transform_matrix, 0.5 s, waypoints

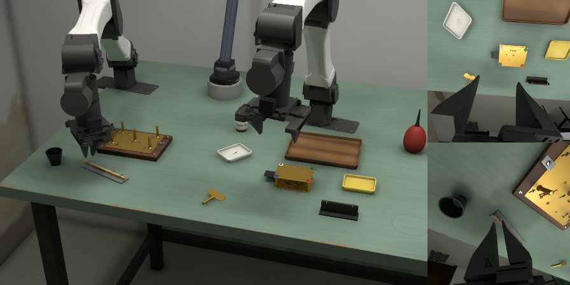R 489 -132 38, 6 6 -100, -80 60 -1, 14. L 398 297 133, 2 -3 -100, 2 100 -3, 75. Camera 1464 643 742, -79 -37 -49, -41 91 -1
right matrix: -0.594 -0.803 0.058 0.489 -0.801 0.596 0.058 -0.132 -0.081 -0.012 -0.997 0.038; gripper: 0.014
left matrix: -1.000 0.015 0.023 0.398 0.014 0.999 -0.035 0.297 -0.023 -0.035 -0.999 0.133; gripper: 0.075

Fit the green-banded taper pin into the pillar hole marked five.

right matrix: -0.984 -0.132 0.121 0.497 -0.133 0.991 0.002 -0.132 -0.120 -0.014 -0.993 0.039
left matrix: -1.000 0.017 0.023 0.398 0.016 0.999 -0.035 0.297 -0.023 -0.034 -0.999 0.133
